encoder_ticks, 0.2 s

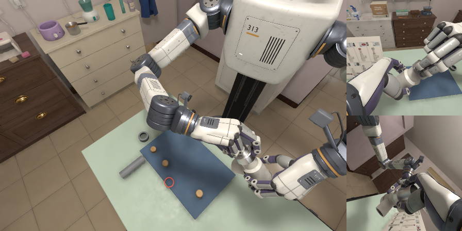R joints 63 24 -56 91 127 -54 -72, 500 92 1125, 1 73 -69, -35 65 68, 40, tips 16 19 124, 24 74 125, 6 74 125, -10 43 56, -22 42 51. L joints 53 53 -37 121 73 -78 64, 501 148 1076, -16 -53 -83, -99 5 15, 44, tips 11 -17 124, 24 -76 125, 5 -78 126, -10 -42 56, -22 -41 51. Torso joints 715. Base. Camera 720 55 1529, -44 -35 -83, -57 82 -4
2769,2322,1416,3085,3493,1429,1231,40,16,19,124,24,74,125,6,74,125,-10,43,56,-22,42,51,2645,2654,1621,3421,2883,1160,2780,44,11,-17,124,24,-76,125,5,-78,126,-10,-42,56,-22,-41,51,715,0,0,2048

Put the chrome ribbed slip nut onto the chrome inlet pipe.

2765,2362,1387,3147,3456,1546,1383,26,19,58,110,21,54,120,5,54,118,-10,43,56,-22,42,51,2646,2653,1621,3422,2883,1159,2782,29,17,-57,110,23,-56,121,5,-56,119,-10,-43,56,-21,-41,51,715,0,0,2048
